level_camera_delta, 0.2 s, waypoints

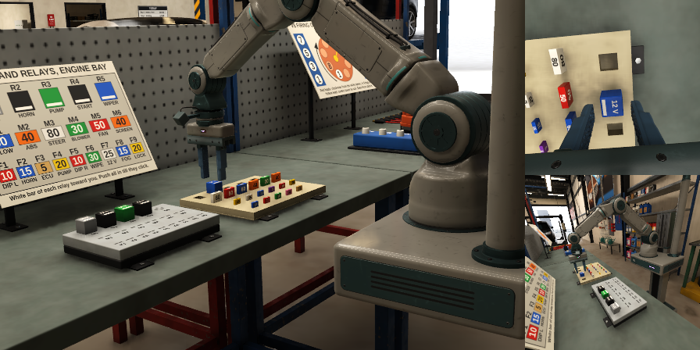R -129 330 1506, 1 100 0, -79 1 62, 43. Base. Camera 1247, -1 22 98, 100 4 0

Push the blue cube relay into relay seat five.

R500515499500500500500 B500500500
